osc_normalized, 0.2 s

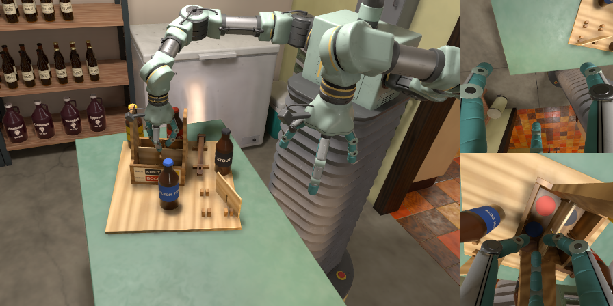R 577 -285 154, 1 4 -100, -72 -69 -3, 26, tips 0 -21 147, 18 11 147, -18 10 146. L 545 244 411, -1 0 -100, 7 -100 0, 142, tips 0 82 147, 71 -41 147, -71 -41 147. Base. Camera 1089 536 860, -57 -56 -61, -75 66 8

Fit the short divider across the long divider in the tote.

[0.026, 0.178, 0.103, 0.028, 0.007, -0.226, 0.63, 0.000, 0.000, 0.000, 0.000, 0.000, 0.000, 0.000, 0.000, 0.000, 0.002, 0.005, -0.002, 0.000, 0.000, 0.000, -1.00, 0.000, 0.000, 0.000, 0.000, 0.000, 0.000, 0.000, 0.000, 0.000, 0.000, 0.000, 0.000]
